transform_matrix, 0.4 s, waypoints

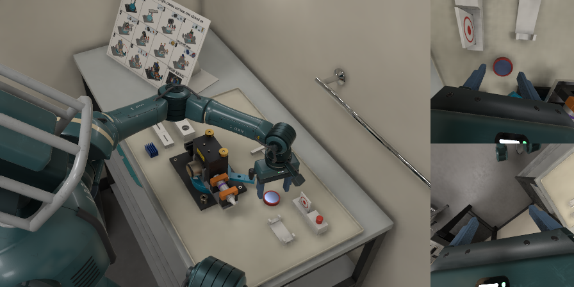R 371 -189 1167, 0 0 -100, 0 100 0, 110. L 515 344 897, 0 0 -100, -94 -35 0, 68. Base. Camera 376 -473 1935, -2 69 -72, 100 3 0
right matrix: -1.000 0.000 0.000 0.371 0.000 1.000 0.000 -0.189 0.000 0.000 -1.000 1.167; gripper: 0.110
left matrix: 0.346 -0.938 -0.001 0.515 -0.938 -0.346 0.003 0.344 -0.003 0.000 -1.000 0.897; gripper: 0.068
base: 0.000 0.000 0.000

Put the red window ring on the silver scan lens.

left matrix: 0.345 -0.939 0.001 0.515 -0.939 -0.345 0.003 0.343 -0.003 -0.002 -1.000 0.869
